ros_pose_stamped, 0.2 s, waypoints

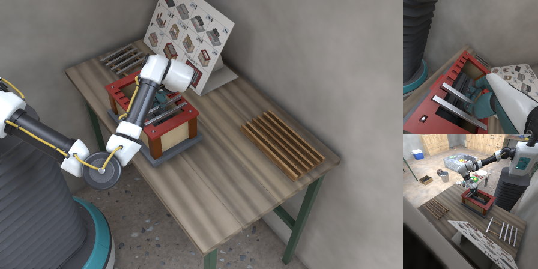R 435 -361 160, 5 1 -100, 26 96 2, 5, tips 16 36 124, 24 56 125, 7 56 125, -10 43 55, -22 42 51. Base. Camera -196 -1030 1071, 51 41 -76, 62 -78 0
pose: {position: {x: 0.4353, y: -0.3610, z: 0.1601}, orientation: {x: 0.133, y: 0.991, z: 0.008, w: 0.024}}
gripper: {position: 0.0049}
thumb: {thumb_x: 0.0155, thumb_y: 0.0358, thumb_z: 0.1240}
index: {index_x: 0.0242, index_y: 0.0556, index_z: 0.1250}
middle: {middle_x: 0.0066, middle_y: 0.0559, middle_z: 0.1251}
ring: {ring_x: -0.0102, ring_y: 0.0430, ring_z: 0.0555}
little: {little_x: -0.0221, little_y: 0.0422, little_z: 0.0506}
base: {forward: 0.0000, left: 0.0000, turn_left: 0.000}

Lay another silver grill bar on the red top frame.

pose: {position: {x: 0.4357, y: -0.3614, z: 0.1556}, orientation: {x: 0.133, y: 0.991, z: 0.008, w: 0.024}}
gripper: {position: 0.0000}
thumb: {thumb_x: 0.0173, thumb_y: 0.0540, thumb_z: 0.1173}
index: {index_x: 0.0224, index_y: 0.0476, index_z: 0.1219}
middle: {middle_x: 0.0058, middle_y: 0.0469, middle_z: 0.1209}
ring: {ring_x: -0.0104, ring_y: 0.0432, ring_z: 0.0551}
little: {little_x: -0.0217, little_y: 0.0422, little_z: 0.0506}
base: {forward: -0.0002, left: -0.0002, turn_left: 0.000}
